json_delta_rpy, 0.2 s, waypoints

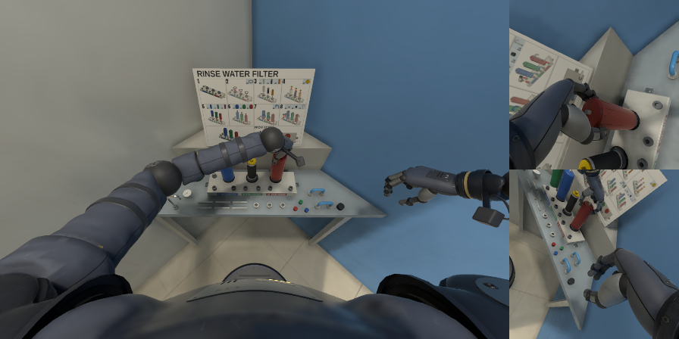R 343 -417 283, 0 0 -100, 79 61 0, 25, tips 15 27 125, 23 66 126, 7 67 126, -10 41 66, -21 39 60. L 566 -104 191, 11 12 -99, -76 64 -1, 50, tips 15 -13 124, 24 -79 125, 7 -78 125, -10 -42 56, -22 -42 51. Base. Head 0 55. Camera 122 0 737, 57 0 -82, 0 -100 0

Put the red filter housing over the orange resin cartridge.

{"right": {"position": {"x": 0.0, "y": -0.1, "z": 0.0}, "thumb": {"thumb_x": 0.1, "thumb_y": -0.1, "thumb_z": 0.0}, "index": {"index_x": -0.2, "index_y": 0.6, "index_z": 0.0}, "middle": {"middle_x": 0.0, "middle_y": 0.5, "middle_z": 0.0}, "ring": {"ring_x": 0.0, "ring_y": 0.1, "ring_z": -0.3}, "little": {"little_x": 0.2, "little_y": 0.0, "little_z": 0.1}}, "left": {"position": {"x": -0.9, "y": -0.2, "z": -5.8}, "grip": 0.37, "thumb": {"thumb_x": 1.0, "thumb_y": -22.6, "thumb_z": -4.2}, "index": {"index_x": -1.4, "index_y": 11.8, "index_z": -2.2}, "middle": {"middle_x": -0.3, "middle_y": 11.9, "middle_z": -3.0}, "ring": {"ring_x": -0.5, "ring_y": 0.5, "ring_z": 0.7}, "little": {"little_x": 0.4, "little_y": 0.0, "little_z": -0.1}}}
